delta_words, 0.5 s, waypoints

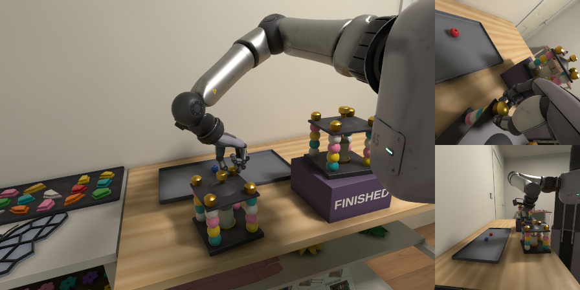R 12 287 567, 1 100 0, 89 -1 45, 17, tips 11 24 104, 20 54 105, 5 53 104, -8 34 53. Base. Camera 1239, -3 36 93, 100 9 0

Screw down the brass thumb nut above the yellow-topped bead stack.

R right 1 cw 22 close 17t506525490i498487496m500490495r500500497
